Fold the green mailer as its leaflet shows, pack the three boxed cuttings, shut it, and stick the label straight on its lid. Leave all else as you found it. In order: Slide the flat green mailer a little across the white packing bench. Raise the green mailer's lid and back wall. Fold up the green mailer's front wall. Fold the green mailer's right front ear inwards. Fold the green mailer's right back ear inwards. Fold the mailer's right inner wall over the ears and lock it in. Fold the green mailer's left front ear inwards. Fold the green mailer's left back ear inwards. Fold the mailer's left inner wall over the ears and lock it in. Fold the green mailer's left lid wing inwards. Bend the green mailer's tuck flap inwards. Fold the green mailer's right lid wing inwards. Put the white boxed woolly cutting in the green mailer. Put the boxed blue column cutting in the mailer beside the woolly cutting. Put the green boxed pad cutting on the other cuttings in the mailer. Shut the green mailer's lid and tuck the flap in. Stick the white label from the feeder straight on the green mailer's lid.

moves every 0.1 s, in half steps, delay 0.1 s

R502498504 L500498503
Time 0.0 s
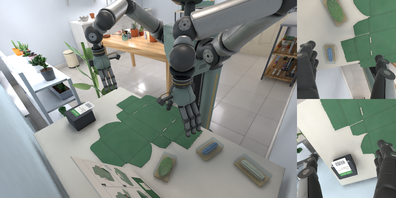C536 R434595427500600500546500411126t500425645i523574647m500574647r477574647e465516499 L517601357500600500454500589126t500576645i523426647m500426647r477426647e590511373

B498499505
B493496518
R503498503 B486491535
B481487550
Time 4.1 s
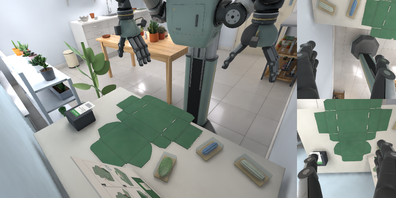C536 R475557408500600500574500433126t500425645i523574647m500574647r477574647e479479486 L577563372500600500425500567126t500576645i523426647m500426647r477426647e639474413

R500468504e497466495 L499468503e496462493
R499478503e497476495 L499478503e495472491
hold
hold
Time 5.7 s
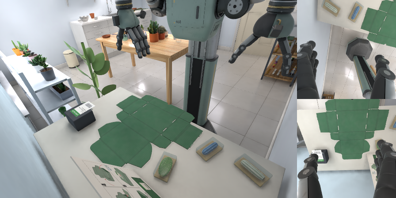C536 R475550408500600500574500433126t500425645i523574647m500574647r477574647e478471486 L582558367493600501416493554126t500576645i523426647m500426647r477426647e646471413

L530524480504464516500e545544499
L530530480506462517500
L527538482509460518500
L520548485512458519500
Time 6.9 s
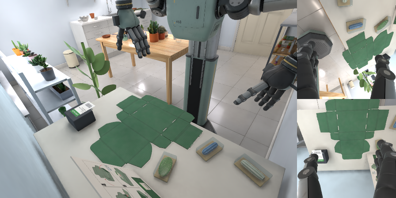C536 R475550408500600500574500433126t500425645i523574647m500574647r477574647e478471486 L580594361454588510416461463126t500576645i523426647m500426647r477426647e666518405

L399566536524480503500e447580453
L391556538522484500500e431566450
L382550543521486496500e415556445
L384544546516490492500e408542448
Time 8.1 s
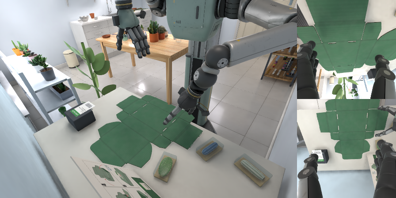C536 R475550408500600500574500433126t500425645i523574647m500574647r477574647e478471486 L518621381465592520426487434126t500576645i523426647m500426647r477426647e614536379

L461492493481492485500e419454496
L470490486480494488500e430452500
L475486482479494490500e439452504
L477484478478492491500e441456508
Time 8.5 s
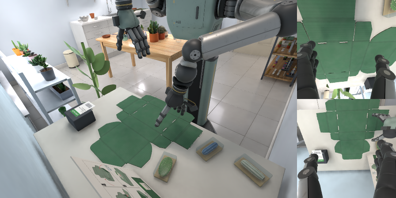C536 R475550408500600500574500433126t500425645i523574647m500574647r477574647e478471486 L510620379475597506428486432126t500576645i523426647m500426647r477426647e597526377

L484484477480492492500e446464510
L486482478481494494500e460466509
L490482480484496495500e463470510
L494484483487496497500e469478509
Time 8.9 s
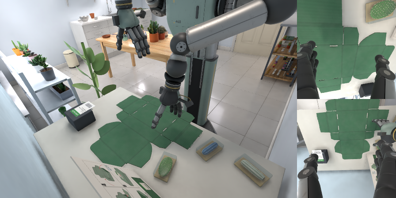C536 R475550408500600500574500433126t500425645i523574647m500574647r477574647e478471486 L506617373481598490431480430126t500576645i523426647m500426647r477426647e587517379

L495486487490496498500e477482507
L499492494
L499494498497500499500
hold
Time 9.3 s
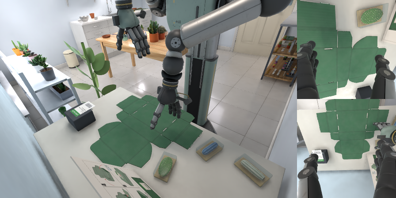C536 R475550408500600500574500433126t500425645i523574647m500574647r477574647e478471486 L504614369483597483433476430126t500576645i523426647m500426647r477426647e583513380

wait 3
L500498504
L499498507
L499496507
L500496504
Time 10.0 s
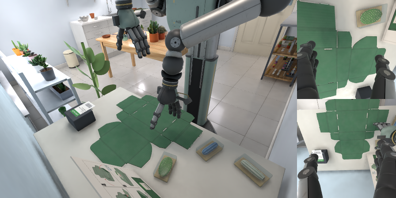C536 R475550408500600500574500433126t500425645i523574647m500574647r477574647e478471486 L504614369483597483432476430126t500576645i523426647m500426647r477426647e583513381

hold
hold
R501524511496500500500
R502552517491500500500
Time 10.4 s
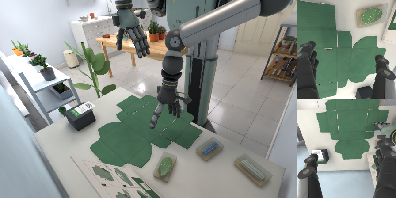C536 R475550408500600499574500433126t500425645i523574647m500574647r477574647e478471486 L504614370483597483432476430126t500576645i523426647m500426647r477426647e583513381

R500578522487500497500
R501592524485500497500
R503598528485500497500e432548526
R505596527486500498500e442548523
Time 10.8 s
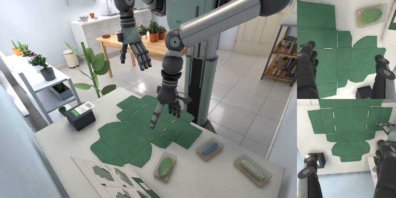C536 R475569412501600490574493434126t500425645i523574647m500574647r477574647e463478492 L504614370483597483432476430126t500576645i523426647m500426647r477426647e583513381

R507598526484500499500e445554519
R506598524483502498500e451556518
R502598526485502497500
R502598526486500498500
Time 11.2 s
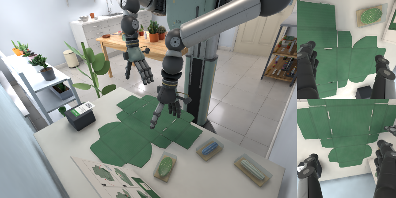C536 R476591417502598479574484434126t500425645i523574647m500574647r477574647e451489497 L504614370483597483432476430126t500576645i523426647m500426647r477426647e583513381

R502598526484500499500
R503598523483500498500e468568512
R502600521486500498500e476566506
R503596519488500499500e475582508
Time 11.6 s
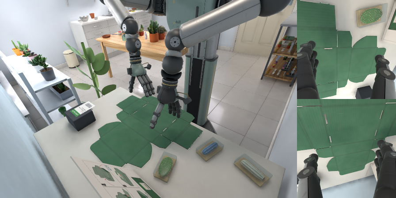C536 R476613421503595468573476436126t500425645i523574647m500574647r477574647e443503500 L504614370483597483432476430126t500576645i523426647m500426647r477426647e583513381

R503580514493500499500e480584508
R502558508e490560503
R502530504
hold
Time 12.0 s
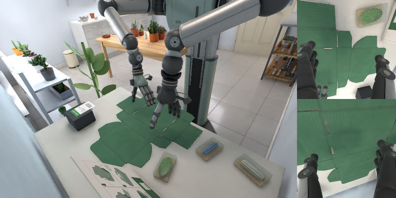C536 R476629423504593464573473437126t500425645i523574647m500574647r477574647e439518501 L504614370483597483432476430126t500576645i523426647m500426647r477426647e583513381

hold
R502498504
hold
hold
hold
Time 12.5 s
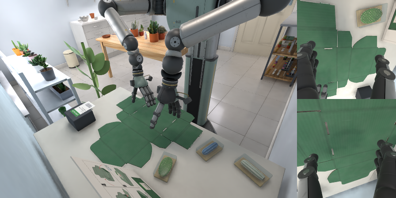C536 R476629423504593464573473437126t500425645i523574647m500574647r477574647e439519501 L504614370483597483432476430126t500576645i523426647m500426647r477426647e583513381

R502496504
hold
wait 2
R496508497 L500528500
R495516496 L500556500
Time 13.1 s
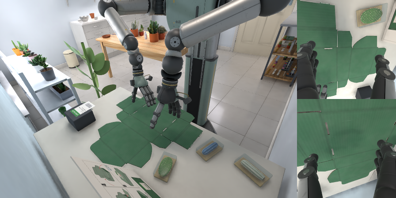C536 R476629424504593464573473437126t500425645i523574647m500574647r477574647e439519501 L504614370483597483432476430126t500576645i523426647m500426647r477426647e583513381

R498522496 L500570500
R498522496498498501500 L497566499
R500522500 L498566501
R501522502 L501562502e478536505
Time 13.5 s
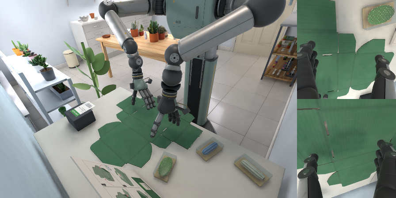C536 R475634422504593464573473438126t500425645i523574647m500574647r477574647e439522500 L504628369484597483432476430126t500576645i523426647m500426647r477426647e580521381

R501520502 L501544502
R501518502 L501526502
R502518504 L501514502
R500520504 L501516502
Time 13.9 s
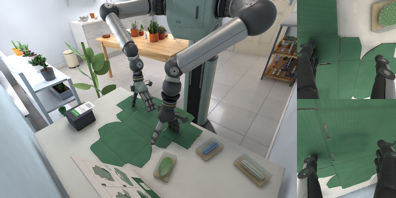C536 R476637422503593464574474438126t500424645i523574647m500574647r477574647e440525499 L504638369483597483432476430126t500576645i523426646m500426646r477426646e577526381

R498520505 L501516502498498501500
Rt500502501
hold
hold
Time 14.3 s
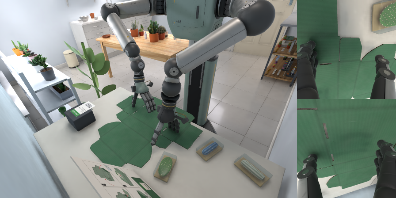C536 R476637422501594465575476438126t500423644i523574647m500574647r477574647e441525497 L504638369484597484433477430126t500576645i523426646m500426646r477425646e576527382

R501512524t500502501 L507510521
R506508546t500502501 L511506544
R512508568e466526565 L515506564
R517508577 L516506575r500499500
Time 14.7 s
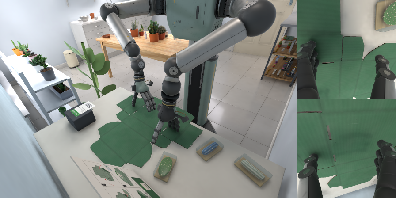C536 R476637425500594465575476438126t500425645i523574647m500574647r477574647e439525500 L504638372485598484432478430126t500576645i523426647m500427647r477428647e577527381

R515508569 L514508567
R512508550 L511508548r500497499
R507508528 L509508527r500497499
Lr500496499
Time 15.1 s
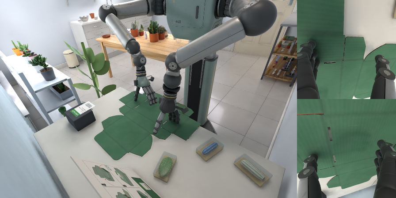C536 R478637438501593464575475438126t500424645i523574647m500574647r477574647e435527509 L507638384484597483433477430126t500576645i523426647m500426647r477429648e578527381

Lr500495498
Rt500502501 Lr500494498
R504508507
R505508506t500503501 L509508509r500493497
R508506507 L513506511
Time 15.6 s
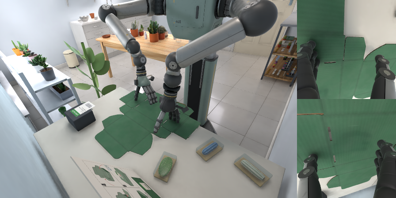C536 R479637439501593464575475438126t500424645i523574647m500574647r477574647e435527510 L507638385484597484433477430126t500576645i523426647m500426647r477429648e578527381

R510506506 L515506512r500492497
R509506504 L514506509r500493497
Lr500498499
Rt500505502 Lr500503501
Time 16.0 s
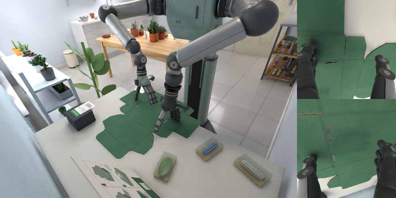C536 R479637439502593464575475438126t500423644i523574647m500574647r477574647e435527510 L508638387484597483433477430126t500576645i523428647m500427647r477422645e579527381

Li500496499
Rt500505502 Lr500503501
R502504504t500505501i500499500m500499500r500499500 L506504504499502503500i500495498r500502501
R492490502496502493500t500507501i500495500m500495500r500495500 L507488510
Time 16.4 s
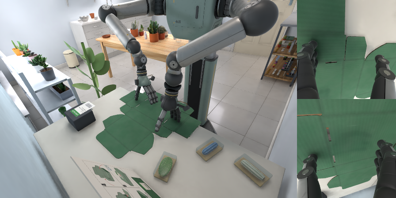C536 R479637439502593464575475438126t500423644i523574647m500574647r477574647e435527510 L508638387484597483433477430126t500576645i523429648m500426647r477425646e578527381

R477474498495502491500t500510501i500492500m500492500r500492500 L506468520i500494498
R456460489487504484500t500510500i500490500m500490500r500490500 L500452540496500505500i500499500
R441456481481508476500t500510500i500490500m500490500r500490500e477492582 L501452563496500505500i500501500e482474505
R432464477479510473500t500508500i500490500m500490500r500490500 L502464578496500505500i500502501e473476509
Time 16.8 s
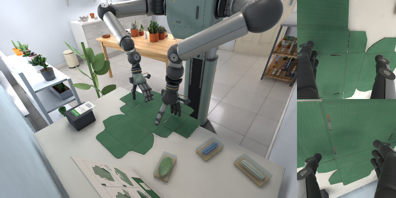C536 R473631437509591459570465438111t500434645i523563647m500563647r477563647e432525518 L509631393482597482433474430126t500576645i523424646m500426647r477426647e580524381

R427472472478510471500t500506499i500490499m500490499r500490499 L504476581e463490512
R426478470478510471500t500506499i500489499m500489499r500489499 L504488581496500502500i500501500e456502516
R426484470479510473500t500506500i500489500m500489500r500489500 L504496581497500504500e449504519
R427490468477510473500t500508500i500489500m500489500r500489500 L505504583497500504500
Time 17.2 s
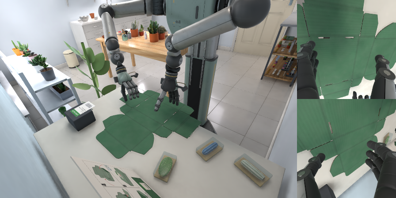C536 R457625430524579444555442441090t500442645i523550646m500550646r477550646e429527534 L509626411480596479434471431126t500576645i523426647m500426647r477426647e572521383

R427494468476510472500t500509500i500489500m500489500r500489500 L503512584497500504500
R428500470476510472500t500509500i500489500m500489500r500489500 L500526579497500504500
R428504470479510473500t500510499i500495500m500495500r500495500 L498538566
R432512468479510473500t500510499i500495500m500495500r500495500 L500542540498500501500
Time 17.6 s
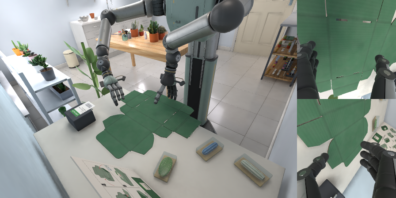C536 R440624423535562430537422449069t500451645i523537646m500537646r477537646e429535539 L509631428477595477434468432126t500576645i523426646m500426647r477426647e559524389

R438516467478510475500t500510500i500496500m500496500r500496500 L502540512
R459524472487506484500t500506500 L504534498
R481526476t500505500 L504526498
R507516474t500505500 L504518500
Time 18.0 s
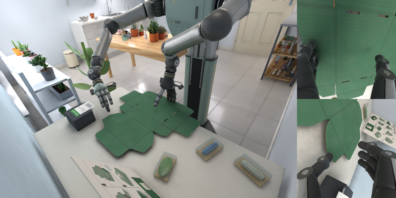C536 R428628416540548422521412457055t500461645i523534647m500534647r477534647e431548533 L509639431477594476435467432126t500576645i523426646m500426647r477426647e553532393

R527508473t500502500i500499500m500499500r500499500 L505512502
R536504470t500506500i500496500m500496500r500496500e508506471 L503506501
R535502471t500508498i500495499m500495499r500495499e507506470
R529502474498500501500t500501500i500501500m500501500r500501500e508508476
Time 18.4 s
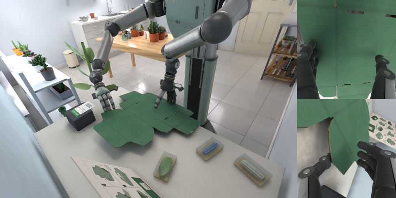C536 R433631410540548422521412457048t500465645i523531647m500531647r477531647e433551528 L509641431477594476434467432126t500576645i523426646m500426647r477426647e554534393

R521504485 L502498499502500499500
R511504495 L499494498506500495500
R503502501 L499488498511500490500
R502502504 L501484497516500483500
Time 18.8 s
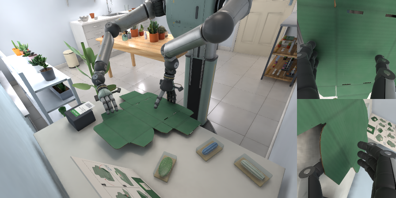C536 R436632407539548421521412458049t500466645i523533646m500533646r477533646e434552525 L509641431480596479433472431126t500576645i523426646m500426647r477426647e554533393

R502502504 L505484502520500478500
R501502502 L521500519523500479500
L535518534521500480500
L528524528513500486500
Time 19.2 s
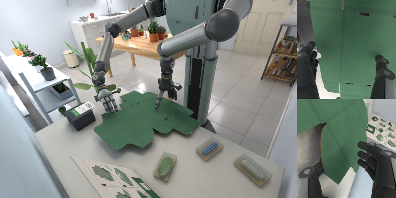C536 R436633407539547421521412458050t500465645i523533646m500533646r477533646e434552525 L512640434495600495431493428126t500576645i523426646m500426647r477426647e557532391

R504498503499498503500 L513522511e494512505
R506502512493490517500 L507522505
R508504520486482530500 L508522507
R506502515489488522500 L511522508t500496502
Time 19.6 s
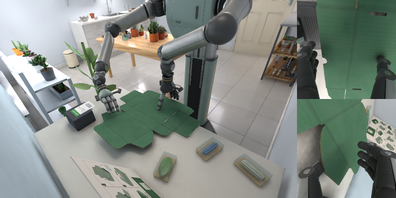C536 R437634409539548422531413462050t500465645i523533646m500533646r477533646e434552525 L514644437498600497431497428126t500579643i523426646m500426647r477426647e557535391

R505498504495496507500t500501500 L510524506t500493503
Lt500490504
Lt500487506
Lt500486507
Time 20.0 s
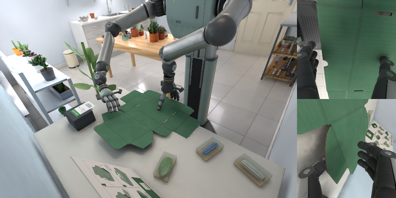C536 R437634410539547421538413467051t500464645i523533646m500533646r477533646e434552526 L515645437496600495431493428126t500584641i523426646m500426647r477426647e556536392

Rt500502500 Lt500484508
R504494503500498504500 Lt500482508
R513480511494486519500 L507518501509502491500t500481508
R523464522489470535500 L508522503509504491500t500480508
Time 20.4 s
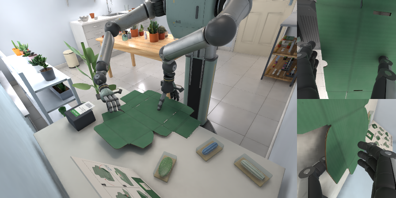C536 R438633411539548421541414469050t500465645i523533646m500533646r477533646e434551527 L515645437495600495431493428126t500582642i523426646m500426647r477426647e556536392

R534452532482454552500 Lt500479508
R543446539474442563500t500502500 Lt500478508
R548448550470432565500e487434523 L509522504507502492500t500477509
R552450557466426565500e491450534 L510524506505502493500t500476509
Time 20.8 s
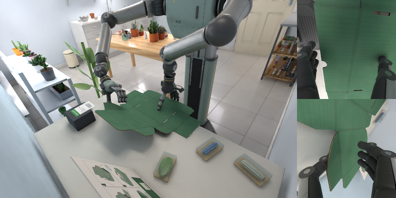C536 R445623418546553429578437504051t500464645i523533646m500533646r477533646e430539530 L514646437493600494431491428126t500581642i523426646m500426647r477426647e557536391

R553456563464428557500t500503500e493460535 L513528507503502496500t500475509
R554464566465432545500e496472536 L513528507501502497500t500474509
R557478567463442542500t500504499e496488545 L511530508501502497500t500473509
R560490568460452541500e500502561 L511528508501502497500t500472509
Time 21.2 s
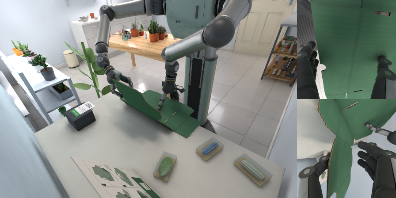C536 R457615433557557441579480558051t500464645i523533646m500533646r477533646e428529539 L515647437487598487432482429126t500581642i523426646m500426647r477426647e556538392

R559506566460458541500t500505499e502506557 L511530508499502498500t500471509
R555520564459460539500e505520554 L511530508498502501500t500470509
R550530558461460538500e506520542 L513530507498502501500t500469509
R544538550463462537500e507524535 L513528507499502498500t500468509
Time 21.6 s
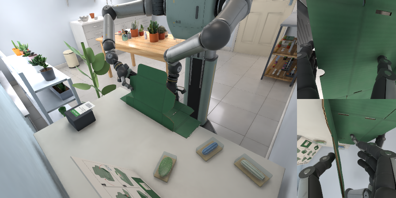C536 R469618447558557442557522579049t500466645i523533646m500533646r477533646e429531552 L514650437479596479434471431126t500580643i523426646m500426647r477426647e554541394

R536542540466466534500e505522518 L510528506499502498500t500467509
R528542533470470529500t500502500e503518505 L510528506501502497500
R516528519480480522500t500501500e502512504 Lt500467509
Re503516505
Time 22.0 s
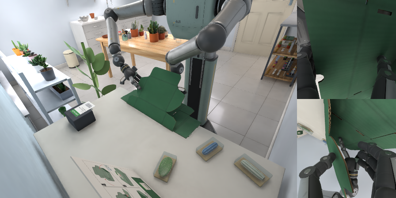C536 R475626456559557442528552580048t500467645i523533646m500533646r477533646e430535557 L514651437473592473436462434126t500579643i523426646m500426647r477426647e552543396

R497492495506504495500 L513518507511502487500t500466509
R487474484518516482500t500500501 L513514507514502484500t500465509
R474458462532530470500 L511510508520500478500
R458448445544542459500 L511506508525500474500t500464510
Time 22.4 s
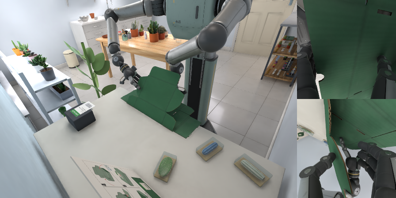C536 R473624454559557442538544582049t500467645i523533646m500533646r477533646e430536558 L514651437475594475435465433126t500579643i523426646m500426647r477426647e552543396

R449452432548546453500t500499500 L512504505527502470500t500463510
R441466425550548452500 L511502503530502467500
R439486421548548453500 L510502502532502466500t500463509
R440502423544550455500 L510502502534502465500
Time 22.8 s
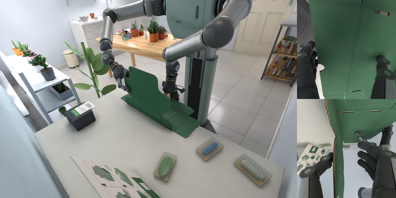C536 R461615438559557442572496569050t500466645i523533646m500533646r477533646e429535551 L514647437488598488431483429126t500578644i523426646m500426647r477426647e555538393

R448518430539556457500 L509504504532502466500
R453526448534556465500 L511506503531502468500
R445518494519536479500 L511508503527502470500
R441500539508518489500 L512512505526502471500
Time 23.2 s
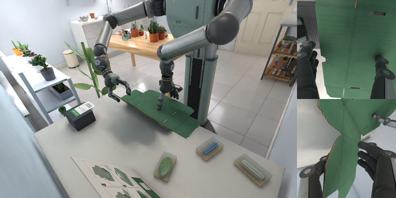C536 R449619425552557436585457532050t500465645i523533646m500533646r477533646e430542540 L514642436501600502430502429126t500575645i523426646m500426647r477426647e558535391

R463484559514530479500 L513516507t500468507
R499474559525550462500e505494583 Lt500469507
R529474557533562454500e511494591
R549478556533564451500e516494588 L519524511515502486500t500471506
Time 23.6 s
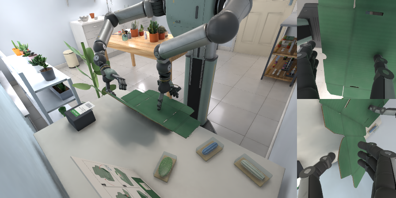C536 R444615437545556430578438500050t500465645i523533646m500533646r477533646e430541554 L513641436506600506431508428126t500573646i523426646m500426647r477426647e558534391

R563488562530562449500 Lt500471506
R575494567525560449500 Lt500472506
R583504570521552453500
R588512570514542461500 Lt500473506
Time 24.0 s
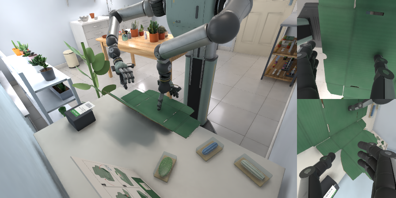C536 R457613451532557425540420456050t500465645i523533646m500533646r477533646e435540573 L513641436505600506431508429126t500573646i523426646m500426647r477426647e558534390

R588522567506530472500
R587528563501520479500 Lt500473506
R589534560493510486500 Lt500473506
R588538554486502494500 Lt500474506
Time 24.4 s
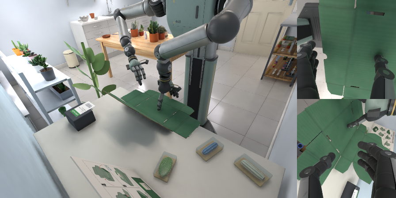C536 R476619466528554421513416447050t500466645i523533646m500533646r477533646e441540586 L513641436506600507431509429126t500574646i523426646m500426647r477426647e558534390

R588546549482496500500 L515524508
R586554541481492503500e503548485 Lt500474506
R579568522488494504500
R567572499 Lt500475506
